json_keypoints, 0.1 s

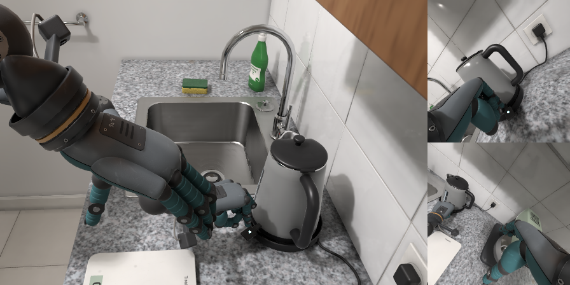R 462 -261 372, 0 0 -100, 100 0 0, 96, tips 15 -12 123, 21 106 124, 4 106 125, -13 107 122, -28 104 102. L 641 -15 73, 49 13 -86, -83 -23 -50, 0, tips 21 -44 80, 17 -48 125, 6 -44 74, -10 -40 66, -22 -39 60. Camera 493 -542 674, 10 80 -59, 99 -9 5
{"right": {"points": [462.3, -260.9, 492.4, 404.0, -260.6, 372.5, 520.0, -260.8, 372.2], "thumb": [14.9, -12.0, 123.1], "index": [21.1, 105.6, 124.2], "middle": [3.9, 106.3, 125.3], "ring": [-12.6, 106.7, 121.6], "little": [-28.1, 104.3, 102.2]}, "left": {"points": [582.7, -30.6, 176.5, 632.6, -17.2, 67.7, 649.3, -12.7, 77.8], "thumb": [21.1, -44.0, 80.2], "index": [17.2, -47.7, 124.5], "middle": [6.1, -43.8, 74.4], "ring": [-9.8, -39.9, 66.1], "little": [-22.4, -38.9, 59.6]}}

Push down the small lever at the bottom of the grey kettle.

{"right": {"points": [461.3, -260.9, 492.8, 403.2, -260.7, 372.8, 519.2, -260.9, 372.8]}, "left": {"points": [564.4, -39.8, 212.9, 614.3, -26.4, 104.1, 631.0, -21.8, 114.2], "thumb": [21.3, -44.2, 80.4], "index": [17.3, -48.4, 124.4], "middle": [6.1, -43.7, 75.1], "ring": [-9.9, -39.9, 66.3], "little": [-22.3, -38.6, 59.8]}}
